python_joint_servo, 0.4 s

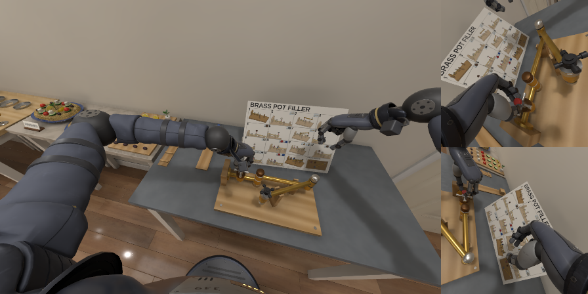R joints 62 64 -46 101 90 -74 -15, 540 -301 242, 0 0 -100, 70 71 0, 22, tips 15 29 124, 23 66 126, 7 65 125, -10 40 66, -22 39 60. L joints 84 30 -97 112 56 -54 44, 478 -19 127, 0 0 -100, -65 76 0, 12, tips 16 -33 124, 24 -59 125, 6 -60 125, -10 -43 56, -22 -42 51. Torso joints 759. Base. Camera 129 12 610, 67 11 -73, 16 -99 0
right.servo_j([1.077, 1.123, -0.808, 1.759, 1.577, -1.284, -0.256])
right.gripper.move(0.022)
right.move_thumb(0.015, 0.029, 0.124)
right.move_index(0.023, 0.066, 0.126)
right.move_middle(0.007, 0.065, 0.125)
right.move_ring(-0.010, 0.040, 0.066)
right.move_little(-0.022, 0.039, 0.060)
left.servo_j([1.461, 0.522, -1.693, 1.958, 0.980, -0.936, 0.763])
left.gripper.move(0.012)
left.move_thumb(0.016, -0.033, 0.124)
left.move_index(0.024, -0.059, 0.125)
left.move_middle(0.006, -0.060, 0.125)
left.move_ring(-0.010, -0.043, 0.056)
left.move_little(-0.022, -0.042, 0.051)
torso.move(0.759)
base.move(0.000, 0.000, 0.000)

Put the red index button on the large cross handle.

right.move_thumb(0.015, 0.028, 0.124)
right.move_middle(0.007, 0.066, 0.125)
left.servo_j([1.452, 0.521, -1.696, 1.953, 0.971, -0.930, 0.763])
left.gripper.move(0.000)
left.move_thumb(0.017, -0.047, 0.119)
left.move_index(0.023, -0.052, 0.123)
left.move_middle(0.006, -0.053, 0.122)
left.move_little(-0.022, -0.042, 0.050)
